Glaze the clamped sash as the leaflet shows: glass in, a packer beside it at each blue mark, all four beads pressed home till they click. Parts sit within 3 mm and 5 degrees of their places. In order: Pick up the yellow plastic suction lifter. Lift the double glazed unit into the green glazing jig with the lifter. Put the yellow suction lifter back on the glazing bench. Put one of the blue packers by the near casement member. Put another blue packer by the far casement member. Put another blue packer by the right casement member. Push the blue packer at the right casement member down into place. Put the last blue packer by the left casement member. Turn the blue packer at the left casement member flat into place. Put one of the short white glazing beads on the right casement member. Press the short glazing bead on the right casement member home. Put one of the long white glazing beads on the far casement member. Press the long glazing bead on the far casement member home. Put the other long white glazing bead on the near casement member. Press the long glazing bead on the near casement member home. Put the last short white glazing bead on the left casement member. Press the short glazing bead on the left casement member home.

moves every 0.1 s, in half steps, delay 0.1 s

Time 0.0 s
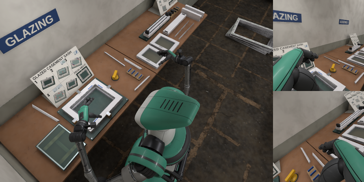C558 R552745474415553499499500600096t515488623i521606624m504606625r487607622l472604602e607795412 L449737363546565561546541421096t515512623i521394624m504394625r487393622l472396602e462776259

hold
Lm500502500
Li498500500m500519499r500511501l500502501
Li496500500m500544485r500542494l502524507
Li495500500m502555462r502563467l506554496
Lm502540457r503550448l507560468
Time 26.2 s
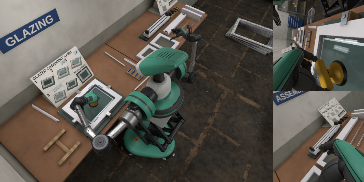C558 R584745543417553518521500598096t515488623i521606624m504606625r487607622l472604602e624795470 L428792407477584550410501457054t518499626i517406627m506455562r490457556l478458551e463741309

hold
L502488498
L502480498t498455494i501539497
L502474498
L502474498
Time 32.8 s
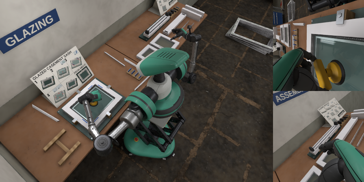C558 R585745543417553518521500598096t515488623i521606624m504606625r487607622l472604602e624795470 L431791408458581541413475458053t514497626i514404626m506455562r490457556l478458551e465740308

L504446519500490500500
L523430541501482496500
L534448568503474494500
L542474590505470495500
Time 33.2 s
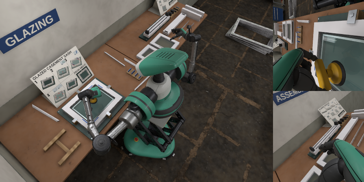C558 R584745543417553518521500598096t515488623i521606624m504606625r487607622l472604602e624795470 L433780414455582537416476450053t512498625i517405627m506455562r490457556l478458551e461741312

L546486599505468493500t504458495i500542498e443518560
L548488601507468493500
L550490601507468495500
L552494600507468493500
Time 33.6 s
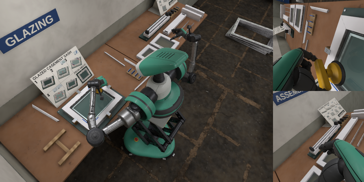C558 R584745543417553518521500598096t515488623i521606624m504606625r487607622l472604602e624795471 L441778432452583530427482434053t513498625i515405626m506455562r490457556l478458551e452744322

L550496599509466496500
L550502599509466496500
L550506601509468496500t504458495
L550508601509468498500
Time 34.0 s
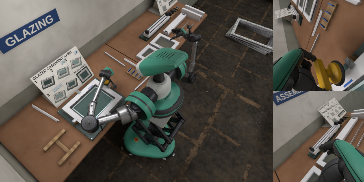C558 R584745543417553518521500598096t515488623i521606624m504606625r487607622l472604602e624795471 L452777452450584522444488418053t513498625i515405626m506455562r490457556l478458551e441748344

L550514599511468498500
L547524595510466500500
L538550579508466500500
L529576559508470500500
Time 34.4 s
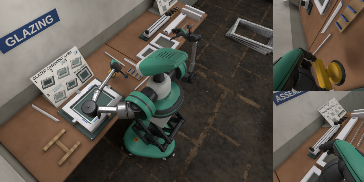C558 R584745543417553518521500598096t515488623i521606624m504606625r487607622l472604602e624795471 L462780473447584515464494407053t515498626i515405626m506455562r490457556l478458551e439752370

L518586534506480501500
L508580514504488501500
L501564504
L502548502e507518495
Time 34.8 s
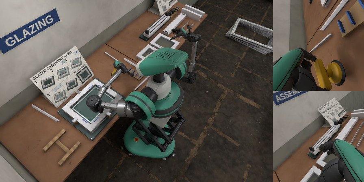C558 R584745543417553518521500598096t515488623i521606624m504606625r487607622l472604602e624795471 L466796481446583509480498402053t515498626i515405626m506455562r490457556l478458551e442761381

L502532500e505508495
L500522500e503506496
L500518498
L500512500
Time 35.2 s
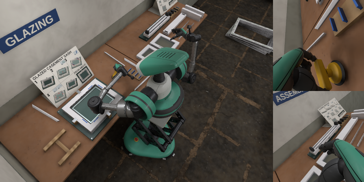C558 R584745543417553518521500598096t515488623i521606624m504606625r487607622l472604602e624795470 L466804481445583509480498402053t515498626i515405626m506455562r490457556l478458551e444764381

hold
hold
hold
hold
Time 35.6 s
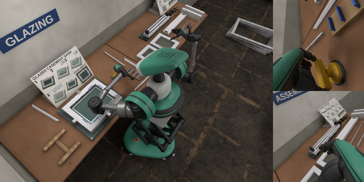C558 R584745543417553518521500598096t515488623i521606624m504606625r487607622l472604602e624795470 L466806481445583510480498402053t515498626i515405626m506455562r490457556l478458551e444764381

hold
L498502500
hold
hold
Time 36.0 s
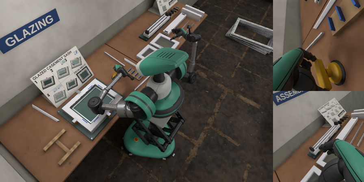C558 R584745543417553518521500598096t515488623i521606624m504606625r487607622l472604602e624795470 L466806481445583510480498402053t515498626i514405626m506455562r490457556l478458551e444764381

hold
Lt501478500i502521502
Lt501500500i500501500
Lt500501500i500499500
Lt500501500i500499500
Lt499501501i500499500
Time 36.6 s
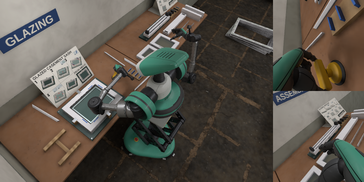C558 R584745543417553518521500598096t515488623i521606624m504606625r487607622l472604602e624795470 L466806481446583510480498402057t515501625i514402626m506455562r490457556l478458551e444765381

Lt500501501i501499500
Lt500501500
hold
L500494500
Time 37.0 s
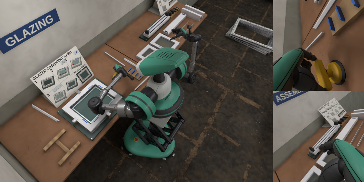C558 R584745543417553518521500598096t515488623i521606624m504606625r487607622l472604602e624795470 L466806481445583509480498402062t515504625i514400625m506455562r490457556l478458551e444765381

L500484500
L500468500t500499500
L500456498t500502500m500501502r500501501l500501501
L500460498t500505499i500499499m500501506r500502504
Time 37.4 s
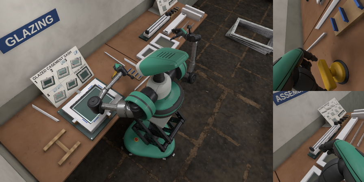C558 R584745543417553518521500598096t515488623i521606624m504606625r487607622l472604602e624795470 L466801481446583510480498402060t515502625i515401626m506455562r490457556l478458551e443763381

L498478500t500505499i500498499l501502505
Lt500504499i500497499m500500506r500501507l501501503
Lt500503499m500500506l501501505
Li500498500r500500504l500501504
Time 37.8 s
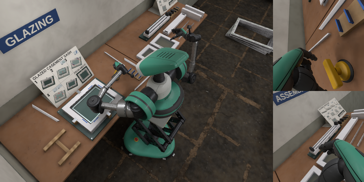C558 R584745543417553518521500598096t515488623i521606624m504606625r487607622l472604602e624795470 L466798481446583509480498402066t515508624i515398625m506456570r490459562l479460555e443761381

L500488500t500495500i500509501m500500504r500500503l500501504
L500468500t500489500i500515497
L502464498t500488498
L502478498t500489493i500510489
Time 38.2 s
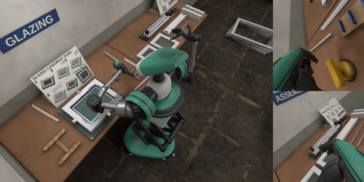C558 R584745543417553518521500598096t515488623i521606624m504606625r487607622l472604602e624795470 L466793481445583510480498402052t515501624i515411624m506456575r490460566l478461559e443760382

Lt500489486i501510485
Lt501489485i502510487
Lt501489489i501510493
Lt501488495i501510499
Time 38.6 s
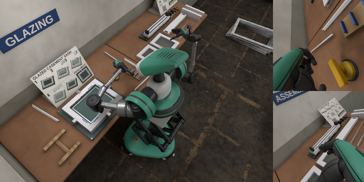C558 R584745543417553518521500598096t515488623i521606624m504606625r487607622l472604602e624795470 L466792481445583509480498402031t516485610i516424608m506456575r490459566l478461559e442759382

L500500500t501490498i501512500 B498499500
Lt501490499i501510500 B494494501
Li501505500 B487488502
Lt501496500i501503500 B480482503
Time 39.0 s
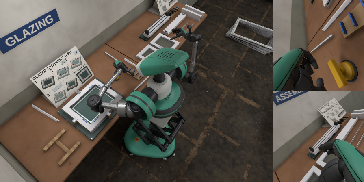C558 R585745543417553518521500598096t515488623i521606624m504606625r487607622l472604602e626795470 L467792481446583509480498402011t517473606i518437608m506456575r490459566l478461559e444759382

Lt500500501i500501500 B474477504
Lt500500498i501507497m500500498r500500498l500500499 B470473505
Lt500501500i500501500m500501500r500501500l501500500 B466470505
Lt500498499i500501499 B464468505
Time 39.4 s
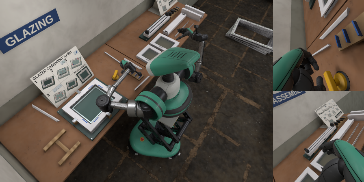C558 R599745545417553517520500598096t515488623i521606624m504606625r487607622l472604602e638795472 L482792482445583509482498402007t517470606i519441606m506456574r490460565l478461559e458759382

Lt501491497i501506497m500500498r500500499l500500499 B463468505
Lt500499501i499498501m500499500r500499500l500500501 B464469505
Lt500500501l500500501 B467470505
Lm500500502r500500501 B471473505
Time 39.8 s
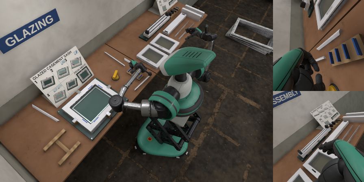C558 R618745547417553516518500598096t515488623i521606624m504606625r487607622l472604602e657795475 L502792482445583508483498401002t518466605i518442607m506456573r490460565l479461559e478759382

B476478504
B482484502
B488490501
hold
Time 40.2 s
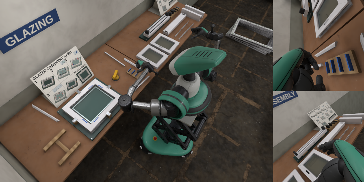C558 R629745549416553515517500598096t515488623i521606624m504606625r487607622l472604602e671795478 L513792483445583507484498401005t517467606i518439608m506456575r490460566l479461560e492759383

hold
hold
hold
hold
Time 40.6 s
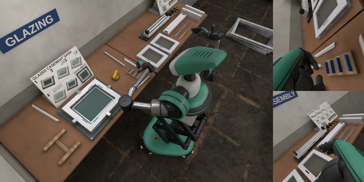C558 R629745549417553515517500598096t515488623i521606624m504606625r487607622l472604602e672795478 L513792483445583507484498401005t517467606i518439608m506456575r490460566l479461560e494759383

hold
hold
hold
L502502500503494496500
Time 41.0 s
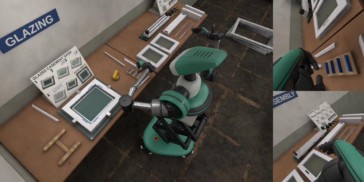C558 R629745549416553515517500598096t515488623i521606624m504606625r487607622l472604602e672795478 L514792483445583507484498401005t517467606i518439608m506456575r490460566l479461560e494759383

L504502503507486493500
L507504503512476490500
L507506505513470486500
L507508505513468486500
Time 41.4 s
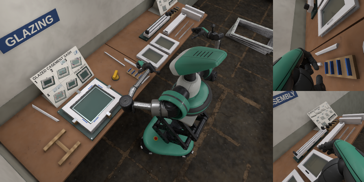C558 R629745549416553515517500598096t515488623i521606624m504606625r487607622l472604602e672795478 L515793483449586506496505400005t517467606i518439608m506456575r490460566l479461560e495761384

L505510505513468486500
L506510503512468488500
L506510503512466488500
L504510503512466488500
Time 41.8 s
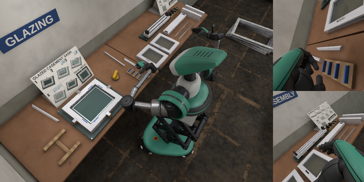C558 R629745549416553515517500598096t515488623i521606624m504606625r487607622l472604602e672795478 L516795484457590503521513403005t517467606i518439608m506456575r490460566l479461560e497766387

L502512502511466488500
L500514502509466487500e513514519
L500512502509466487500
L500512500508466489500
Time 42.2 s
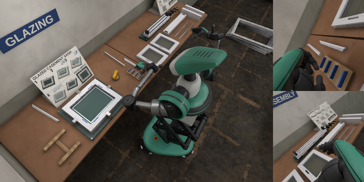C558 R629745549416553515517500598096t515488623i521606624m504606625r487607622l472604602e672795478 L517798485466594500545517412005t517467606i518439608m506456575r490460566l479461560e500771391

L502514500506466489500
L500514502506466489500
L500514502504466489500
L498512500504464491500
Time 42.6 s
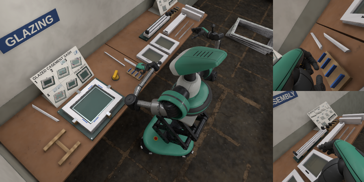C558 R629745549416553515517500598096t515488623i521606624m504606625r487607622l472604602e672795478 L517801485474597498567516427005t517467606i518439608m506456575r490460566l479461560e504774395

L500514500504466491500
L502518500503472493500
L502524500501478494500
L502530500
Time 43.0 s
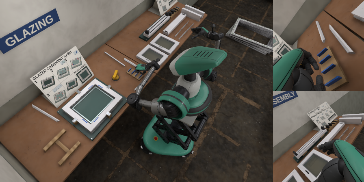C558 R629745549416553515517500598096t515488623i521606624m504606625r487607622l472604602e672795478 L518805485481598495582513445005t517467606i518439608m506456575r490460566l479461560e508778399

L500532500e502506498
L500522500500500500500
L500508500
hold
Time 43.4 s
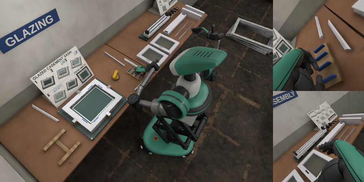C558 R629745549416553515517500598096t515488623i521606624m504606625r487607622l472604602e672795478 L518810485482598494584512448005t517467606i518439608m506456575r490460566l479461560e509780399

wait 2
L507510495500502500500
L512520492500504500500
L512524492500504500500
L507520493
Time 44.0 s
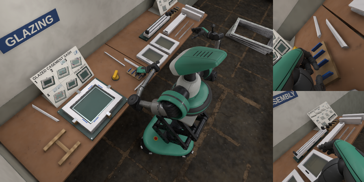C558 R629745549416553515517500598096t515488623i521606624m504606625r487607622l472604602e672795478 L519813484482598495583512446005t517467606i518439608m506456575r490460566l479461560e510781398

L503520496
L500516498
L500510500
hold
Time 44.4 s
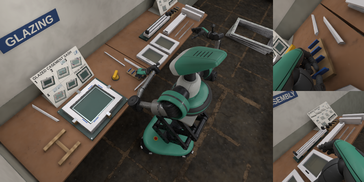C558 R629745549416553515517500598096t515488623i521606624m504606625r487607622l472604602e672795478 L520817483482598495583512446005t517467606i518439608m506456575r490460566l479461560e510783397

hold
hold
Lt500495500i501505500
hold
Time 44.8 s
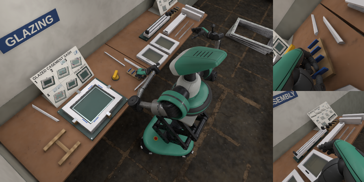C558 R629745549416553515517500598096t515488623i521606624m504606625r487607622l472604602e672795478 L520817483482598495583512446005t517467606i518439608m506456575r490460566l479461560e510783397

Li501505500
Li500505500
Li500505499
Lt500499500i500505499
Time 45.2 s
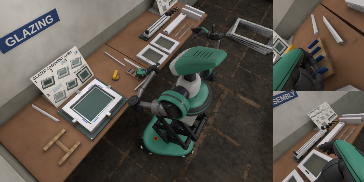C558 R629745549416553515517500598096t515488623i521606624m504606625r487607622l472604602e672795478 L520817483482598495583512446000t517463606i519445608m506457575r490460566l479461560e510783397

Lt500501499i500501499m500500499l500500499
Lt501498498i501503498m500500497r500500497l500500498
Ll501500497
Lt501496499i501504499m500500497r500500497
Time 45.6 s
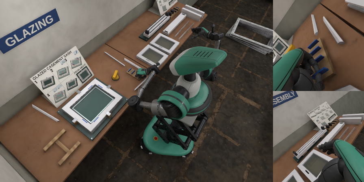C558 R629745549416553515517500598096t515488623i521606624m504606625r487607622l472604602e672795478 L520817483482598495583512446000t518463606i519447607m506457573r490460565l479461558e510783397

L500492500i500503499m500500497r500500497l501499497
L500480500m500500497r500500497
L498454498t500496498i500504498m500500497r500500497l500500498
L495424495502502500500m500500497r500500497l500500498e484472507
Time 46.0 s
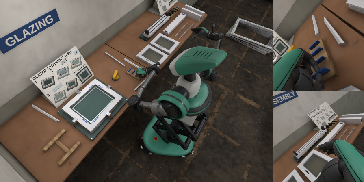C558 R629745549416553515517500598096t515488623i521606624m504606625r487607622l472604602e672795478 L520814483482598495583512445000t518463606i519447608m506456569r491460561l479460555e510782397

L483408484510502502500m500500497e474468489
L463410468520500502500e465476459
L444430450526500503500m500499498r499499499l500499499e460488421
L427456437529502508500e463494387
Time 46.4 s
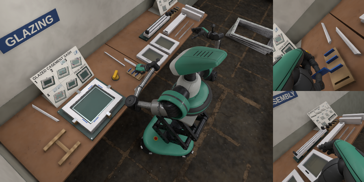C558 R629745549416553515517500598096t515488623i521606624m504606625r487607622l472604602e672795478 L515796479482598505582518446000t518463606i519447608m506456566r491460559l479460553e505777394

L418474431530502512500e472494364
L418482429530502514500r500498499l500499499e485490358
L418486429526500515500e497482361
L418486429523500519500e505474369
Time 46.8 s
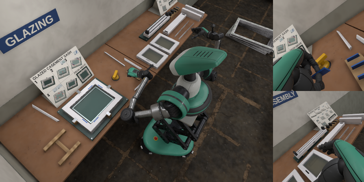C558 R629745549416553515517500598096t515488623i521606624m504606625r487607622l472604602e672795478 L498790466474593526579536451000t518463606i519447608m506455565r490458558l478459552e499775368

L420486429519498520500e514466376
L422488428513498519500e520460388
L425488426507498518500e524450399
L427494423501496516500
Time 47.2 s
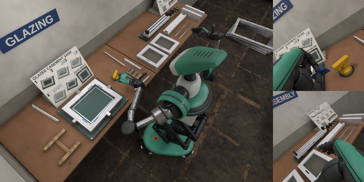C558 R629745549416553515517500598096t515488623i521606624m504606625r487607622l472604602e672795478 L480787452462585536574551456000t518463606i519447608m506455565r490458557l478459552e501768342

L430494421495496513500
L433498418490496510500
L435500416487494506500
L439504415484494501500
